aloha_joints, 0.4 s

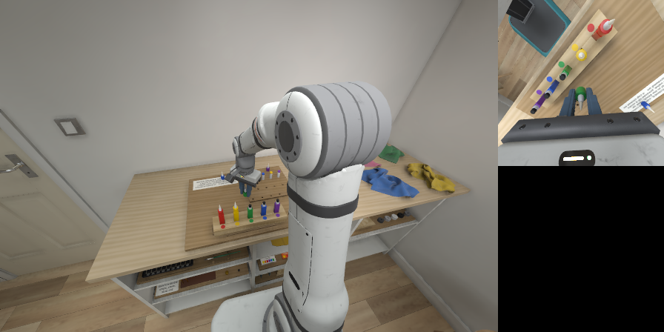R joints -7 10 119 0 51 -132, 478 50 169, 1 0 -100, 66 75 1, 20. Torso joints 494. Base. Camera 8 133 679, 77 -16 -62, -20 -98 0
[-0.120, 0.169, 2.072, -0.003, 0.890, -2.301, 0.18, 0.494, 0.000, 0.000, 0.000]

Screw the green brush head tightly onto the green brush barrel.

[-0.112, 0.076, 2.187, -0.006, 0.875, -2.800, 0.00, 0.494, 0.000, 0.000, 0.000]
